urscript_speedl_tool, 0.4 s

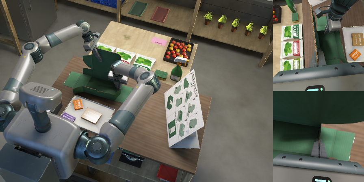R -20 1493 1206, 4 99 14, 96 0 -29, 2. L -148 1330 1323, 40 90 -13, -29 -1 -96, 2. Base. Camera 1529, 5 78 62, 100 -7 0

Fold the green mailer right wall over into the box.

speedl(in_tool([-0.008, 0.003, 0.043, 0.00, 0.00, 0.00]), a=5) # right
rq_move(255) # right
speedl(in_tool([0.000, 0.003, -0.001, 0.01, 0.00, 0.00]), a=5) # left
rq_move(255) # left
set_base([-0.001, 0.000, -0.001])
